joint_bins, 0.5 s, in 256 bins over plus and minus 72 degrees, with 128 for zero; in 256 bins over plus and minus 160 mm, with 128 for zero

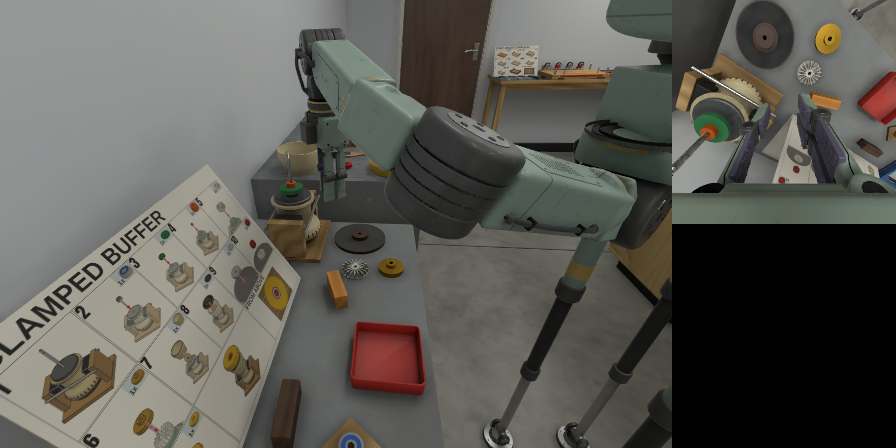R joints -33 108 74 102 69 102 78, 660 -167 189, 0 0 -100, -48 88 0, 35. Torso joints 612. Camera 620 438 470, 4 -85 -52, -100 -3 -4

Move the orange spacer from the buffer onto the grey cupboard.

154 139 131 82 128 142 144 74 128
